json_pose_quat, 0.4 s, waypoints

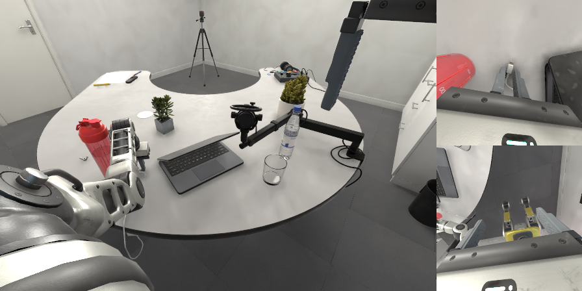R 340 28 483, 0 0 -100, 0 -100 0, 110. L 346 661 18, 9 10 -99, 76 -65 0, 17. Camera 107 55 571, 61 50 -61, 64 -77 0
{"right": {"position": [0.340, 0.028, 0.483], "rotation": [0.000, -1.000, 0.000, 0.000], "gripper": 0.110}, "left": {"position": [0.346, 0.661, 0.018], "rotation": [0.029, -0.907, -0.415, -0.063], "gripper": 0.017}}

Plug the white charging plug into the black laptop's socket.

{"left": {"position": [0.348, 0.662, 0.018], "rotation": [0.030, -0.907, -0.415, -0.067], "gripper": 0.011}}
